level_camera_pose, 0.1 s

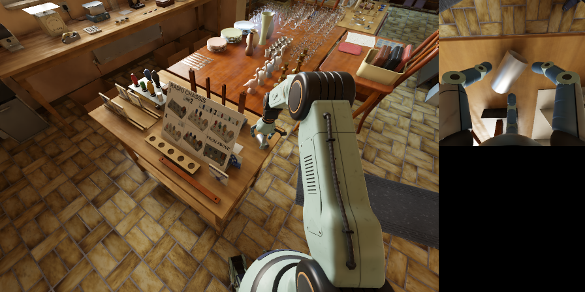R 220 728 568, 0 100 0, -93 0 -36, 78, tips 0 -47 147, 40 24 146, -41 24 146. Base. Camera 769, 0 81 59, 100 0 0
R555682392500600500407500464078t500500500i500500500m500500500 B500500500

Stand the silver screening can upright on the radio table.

R555686392500600500407500464079t500499500m500501500
